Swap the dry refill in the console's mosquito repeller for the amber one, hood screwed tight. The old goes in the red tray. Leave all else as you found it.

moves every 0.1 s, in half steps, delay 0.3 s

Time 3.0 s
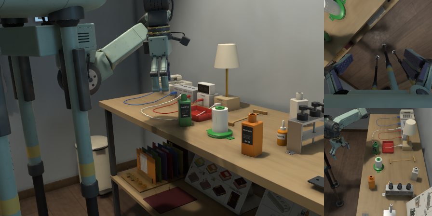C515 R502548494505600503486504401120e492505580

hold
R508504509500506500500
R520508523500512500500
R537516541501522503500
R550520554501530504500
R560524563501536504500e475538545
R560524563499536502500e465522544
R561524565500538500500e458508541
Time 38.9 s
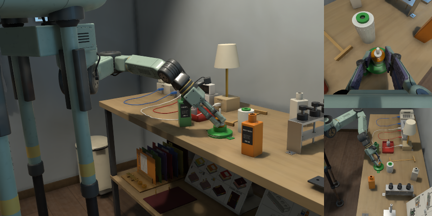C515 R549589545569571489484500401039e443542616

R499496502499498502500
R493482502497494510500
R484466503494490519500
R480454504492486527500
R481452507492482531500
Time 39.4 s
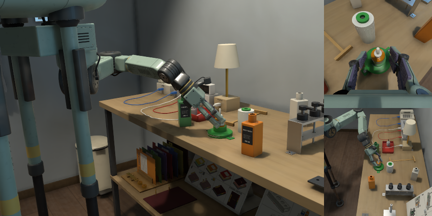C515 R548590545569571489484500401060e443542616

R494456506492480531500
R509466505492480531520
R530478505492480531500
R546488506494480532500
R558496508497478530500
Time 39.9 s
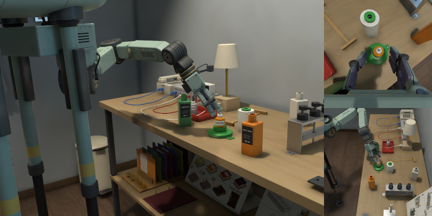C515 R545579546553584492498492400060e447529614

R560498508499478529500
R562498509499478529500
R564498510499476529500
R562500509501476530500
R560498508502478528500
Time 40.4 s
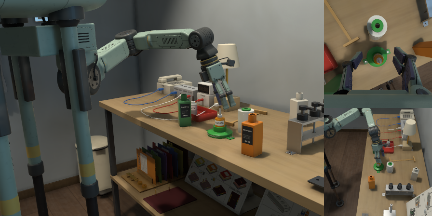C515 R556576548530595495519489402080e466522606

R555498507503480524500
R544500506505484518500
R526500504503490509500
hold
hold
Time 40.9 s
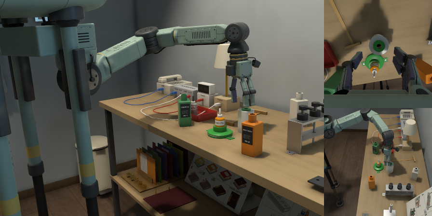C515 R571576550504600498540497408080e488520591

hold
R500520500500488500500
R500540500500476500500
R500558500500466500500
R500560500500464500500
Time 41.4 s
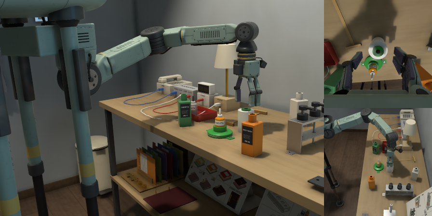C515 R575576550500600500544500410080e492520587

R500552500500468500500
R500540500500474500460
R500524500500484500460
R500514500500492500460
R500506500500496500460
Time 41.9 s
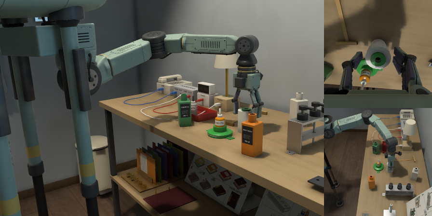C515 R575587550500600500564500423080e493525589

R500502500500498500460
R500500500500500500460
R500500500500500500490
R500500500500500500490
R500500500500500500490
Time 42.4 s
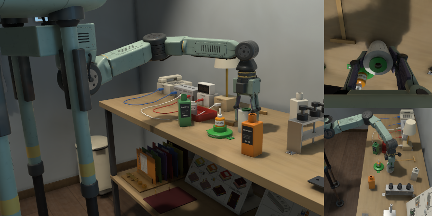C515 R575592550500600500572500431057e493526589

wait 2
R500480500500492500500
R500460500500480500500
R500438500500470500500
R498430499500466500500
R494432498500464500500
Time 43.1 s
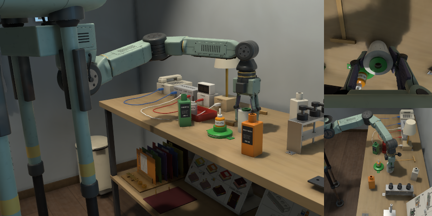C515 R575591550500600500573500432056e493525589

R490438499500464500500
R484444497500462500500
R477452495500462500500
R469460492502462501500e481482509
R463468491499464502500e483498515
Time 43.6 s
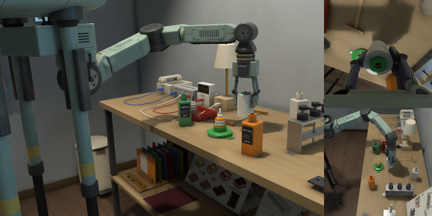C515 R574575550500600500590500456056e491516587

R455478490499464502500e475496519
R449486488499464502500e468488521
R440492485500464500500e466502529
R436498484499464502500e468510530
R441504488499468502500e469504524
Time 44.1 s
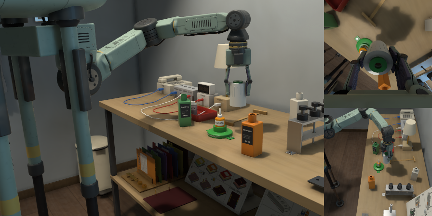C515 R565565548500600500599500488056e486512590

R455502490499476502500
R475500494
R490500497499496502500
hold
hold
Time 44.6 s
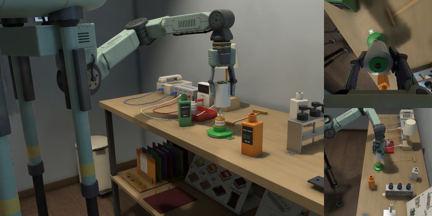C515 R551564545500600500599500517056e477511596

R500522500500488500500
R500544500501476498500
R501564503501466498500
R501566503500464500500
R500560500500466500500
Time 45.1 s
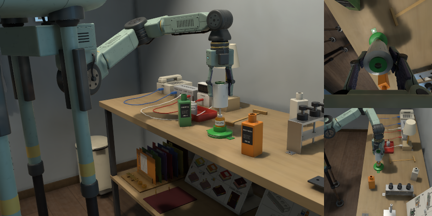C515 R550565544499600500598501521056e477511596

R501550498500474500500
R498536499
R498526499500496500500
R499514502
hold
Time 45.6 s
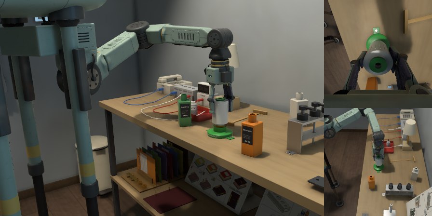C515 R550581545500600500588500548056e477515598

hold
hold
R500506500
R500514500
R500514500
R500508500500504500500
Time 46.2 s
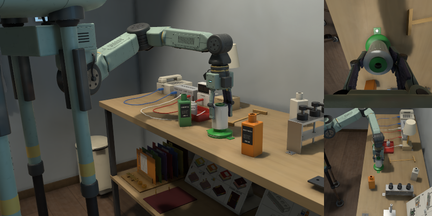C515 R550584545500600500587500550056e478516598

R500504500500526500500
R500504500500554500500e502522507
R500504500500584500500
R500504500500604500500
R500504500500614500500
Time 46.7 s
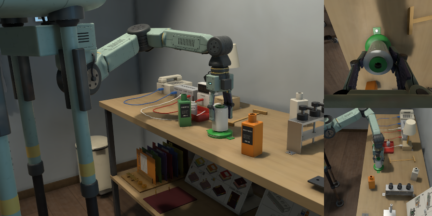C515 R550586544500600500590500544056e478517598

R500504500498616499500
R500504500497616501500
R500504500500616500500
R500504500500618500500
R500504500500616500500
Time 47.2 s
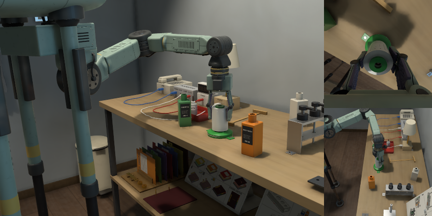C515 R550586545500600500591500459056e479523600

R500504500499616502500e506528502
R500504500499618502500
R500504500500616500500
R500504500500618500500
R500504500500616500500
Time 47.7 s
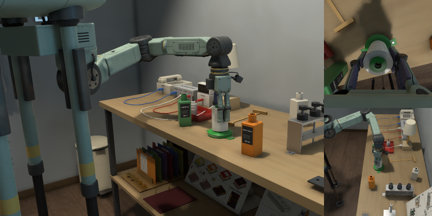C515 R550586545500600500523500403056e479529601

R500504500499614502500
R500504500499616502500
R500504500500618500500
R500504500499616502500
R500504500499618502500
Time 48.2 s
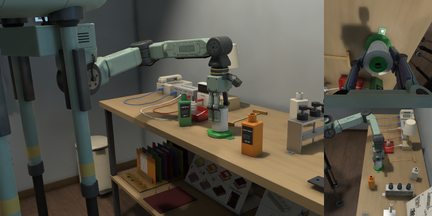C515 R550587545500600500424500435056e480533601

R500504500499616502500e501524503
R500504500499616502500
R500504500500616500500
R500504500500616500500
R500504500502616501500
